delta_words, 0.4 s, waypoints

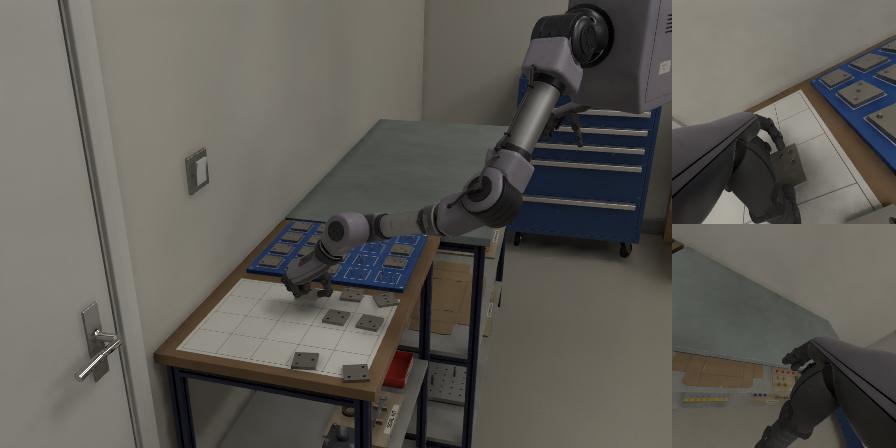R 683 613 2033, 0 100 0, -68 0 74, 96, tips 15 -12 123, 26 105 124, 5 106 125, -16 106 122, -40 102 103. L -81 784 1392, 5 99 15, 99 -2 -17, 27, tips 14 -17 109, 24 -75 109, 5 -43 66, -12 -41 58, -27 -39 53. Base. Camera 809, -1 40 92, 100 2 0

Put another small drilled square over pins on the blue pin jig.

R right 0 L right 25 up 16 away 35 ccw 15 close 15t503488497i499511497m500499497r500498498l500498498 B500500500
